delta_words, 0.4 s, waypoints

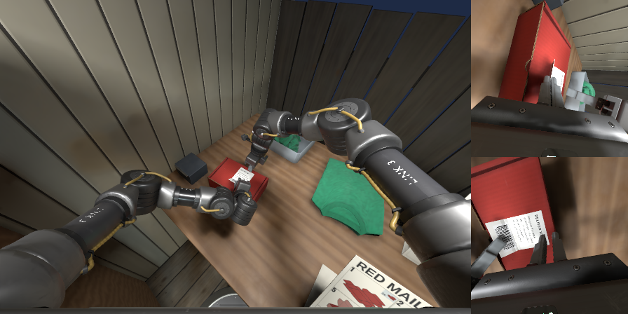R 77 636 513, -14 99 9, 56 0 83, 13. L 8 648 430, -9 54 84, 36 -77 53, 0. Base. Head 0 48. Camera 744, 0 74 67, 100 0 0

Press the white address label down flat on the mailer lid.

R left 22 down 12 near 11 tipnear 1 tipright 2 L right 1 near 1 tipaway 0 close 1 B500500500
